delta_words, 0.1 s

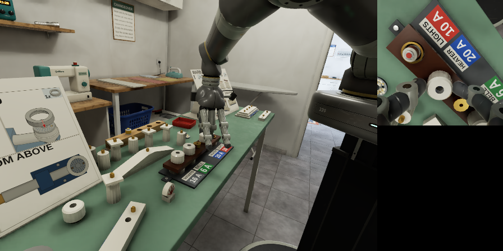R 79 266 658, 0 100 0, 23 0 -97, 37, tips 0 -32 176, 30 126 155, 0 28 177, -30 126 156. Base. Camera 340, 2 34 94, 100 -7 0

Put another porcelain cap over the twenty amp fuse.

R up 1 away 1 tipaway 0 open 5t500496500i500501500m500503500r500501500 B500500500
